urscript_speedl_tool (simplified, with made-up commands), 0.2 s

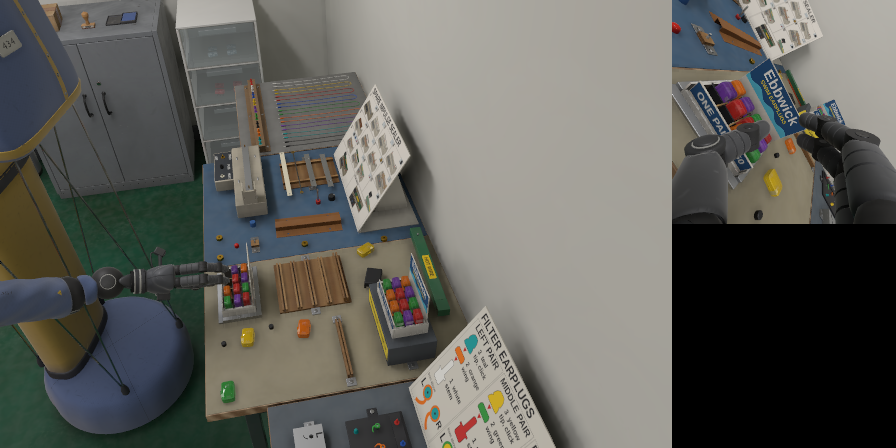R -337 1067 990, 91 28 30, 40 -80 -45, 36, tips 0 -30 176, 15 29 178, -15 29 178. Base. Camera 1188, -2 67 74, 100 3 0

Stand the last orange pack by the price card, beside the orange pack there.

speedl(in_tool([-0.038, 0.074, 0.006, 0.51, 0.13, -1.40]), a=5)
rq_move(195)
set_thumb([0.000, 0.000, 0.000])
set_index([0.000, 0.000, 0.000])
set_middle([0.000, 0.000, 0.000])
set_base([0.000, 0.000, 0.00])
